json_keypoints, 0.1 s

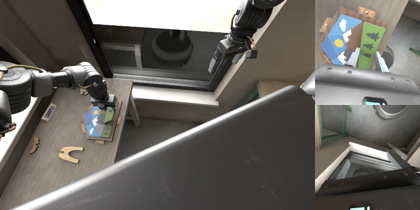R 391 -450 327, 0 0 -100, 0 100 0, 110. L 538 71 66, 0 0 -100, -46 -89 0, 43. Base. Camera 109 -26 779, 43 -19 -88, -40 -92 0
{"right": {"points": [390.5, -450.0, 446.7, 390.5, -514.9, 326.7, 390.5, -384.9, 326.7]}, "left": {"points": [538.5, 71.4, 185.8, 523.9, 42.8, 65.9, 552.8, 99.2, 65.6]}, "base": [0.0, 0.0, 0.000]}

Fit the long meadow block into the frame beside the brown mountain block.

{"right": {"points": [390.5, -449.7, 446.8, 390.4, -514.7, 326.8, 390.5, -384.7, 326.8]}, "left": {"points": [538.9, 71.3, 184.5, 526.4, 47.1, 64.6, 550.7, 94.7, 64.4]}, "base": [-0.1, 0.0, 0.000]}
